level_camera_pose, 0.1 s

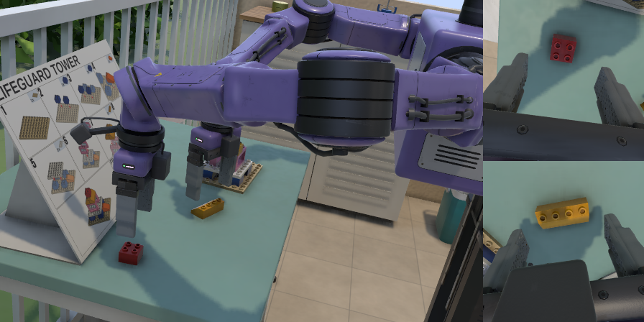R 3 458 903, 0 100 0, -61 0 -79, 86. L -109 433 715, 0 100 0, 14 0 99, 74. Base. Camera 515, 6 40 91, 99 -14 0
R501614476500600500439500421086 L473608429500600500514500599074 B500500500

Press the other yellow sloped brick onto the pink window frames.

R501614476500600500438500421086
